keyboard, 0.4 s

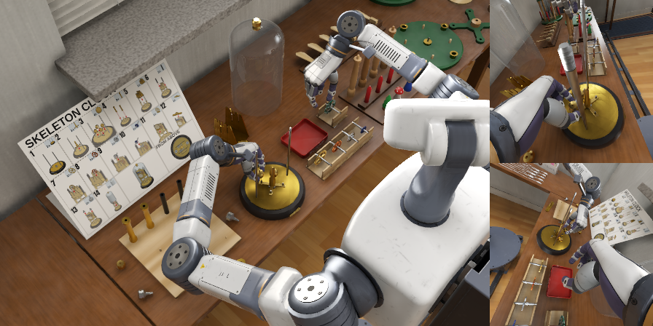R 191 1118 1022, 9 98 -16, -87 0 -50, 18, tips 15 24 124, 15 70 125, 7 43 74, -10 40 66, -21 39 59. L 12 1236 860, 36 91 -18, -41 -1 -91, 10, tips 16 -29 124, 15 -64 126, 7 -44 66, -10 -42 58, -22 -41 53. Base. Camera 1322, -2 81 59, 100 2 0

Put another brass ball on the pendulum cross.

L> d4 f10 s1 x10 thumb 0 -2 -1 index 0 2 -1 middle 0 0 1 little 0 0 1
